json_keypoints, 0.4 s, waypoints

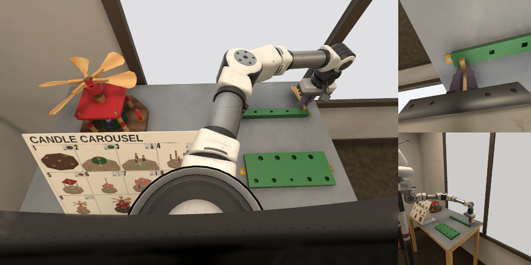R 711 -441 44, 1 0 -100, 1 100 0, 9. Base. Head -2 60. Camera 237 -2 656, 50 -2 -87, -3 -100 0
{"arm": {"points": [709.8, -441.0, 164.2, 711.1, -455.8, 44.2, 711.3, -427.0, 44.1]}, "base": [0.0, 0.0, 0.000], "head": [-0.033, 1.047]}

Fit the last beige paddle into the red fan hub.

{"arm": {"points": [708.9, -437.4, 190.1, 710.2, -447.8, 70.1, 710.4, -427.8, 70.1]}}
